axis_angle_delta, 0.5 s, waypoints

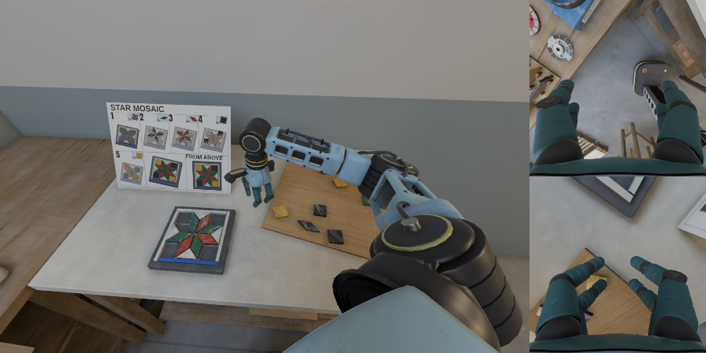R 463 -311 937, 0 1 -100, 98 -21 0, 33, tips 19 -25 131, 19 25 131, -19 24 131, -19 -24 131. L 353 441 1159, 0 0 -100, 0 -100 0, 112, tips 19 66 131, 19 -66 131, -19 -66 131, -19 66 131. Base. Head -40 44. Camera 116 -52 1442, 55 -46 -70, -64 -77 0

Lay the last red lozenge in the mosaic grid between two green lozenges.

right position: -1.5 -20.2 0.0; rotation: -0.01 0.02 -1.00 29.3; gripper: 3.4; thumb: 0.0 0.0 0.0; index: 0.0 0.0 0.0; middle: 0.0 0.0 0.0; ring: 0.0 -0.1 0.0
left position: 0.0 0.0 0.0; rotation: 0.97 -0.23 -0.01 0.1
base: 0.0 0.0 0.0
